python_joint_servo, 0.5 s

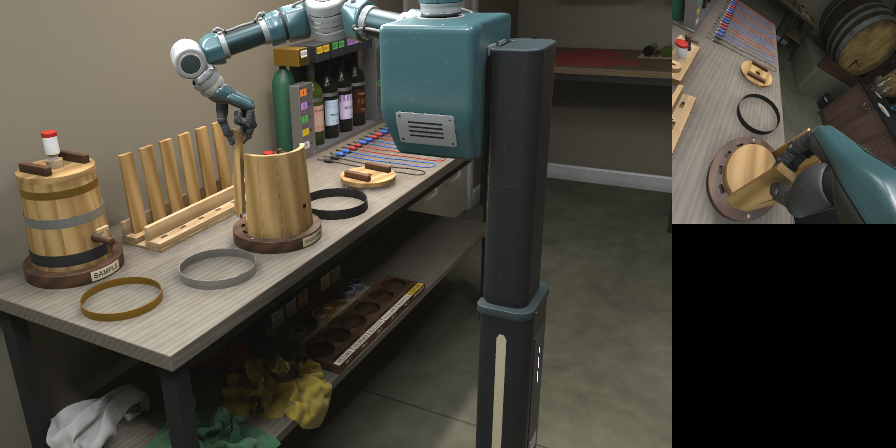R joints 100 11 -115 61 99 -110 162, 599 -107 262, 1 1 -100, -47 -88 -2, 7, tips 16 35 124, 24 57 126, 7 56 125, -10 42 56, -22 42 51. Torso joints 841. Base. Camera -405 1152 676, 47 -80 -37, -87 -49 -4
arm.servo_j([1.749, 0.198, -2.000, 1.063, 1.730, -1.923, 2.834])
arm.gripper.move(0.007)
arm.move_thumb(0.016, 0.035, 0.124)
arm.move_index(0.024, 0.057, 0.126)
arm.move_middle(0.007, 0.056, 0.125)
arm.move_ring(-0.010, 0.042, 0.056)
arm.move_little(-0.022, 0.042, 0.051)
torso.move(0.841)
base.move(0.000, 0.000, 0.000)

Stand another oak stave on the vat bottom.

arm.servo_j([1.713, 0.202, -2.003, 1.056, 1.741, -1.909, 2.882])
arm.gripper.move(0.000)
arm.move_thumb(0.016, 0.050, 0.119)
arm.move_index(0.022, 0.050, 0.122)
arm.move_middle(0.006, 0.048, 0.122)
arm.move_ring(-0.010, 0.041, 0.057)
arm.move_little(-0.021, 0.041, 0.051)
